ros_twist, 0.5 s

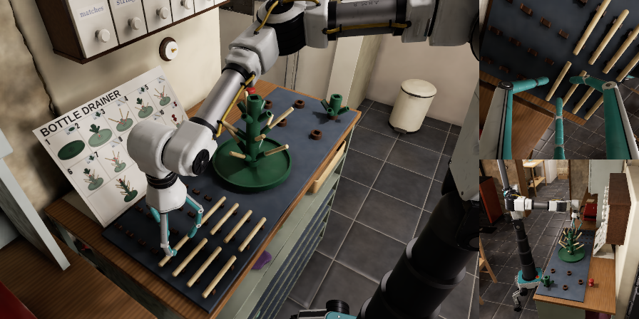R 584 67 62, -1 -1 -100, -93 36 0, 52, tips 0 -32 200, 28 16 200, -28 16 199. Camera 333 480 723, 17 -73 -66, -97 -23 0

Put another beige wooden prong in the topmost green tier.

twist: {linear: {x: 0.002, y: 0.002, z: -0.025}, angular: {x: 0.01, y: -0.02, z: 0.02}}
gripper: {position: 0.043}
thumb: {thumb_x: 0.000, thumb_y: 0.010, thumb_z: 0.000}
index: {index_x: -0.007, index_y: -0.005, index_z: 0.000}
middle: {middle_x: 0.008, middle_y: -0.006, middle_z: 0.000}
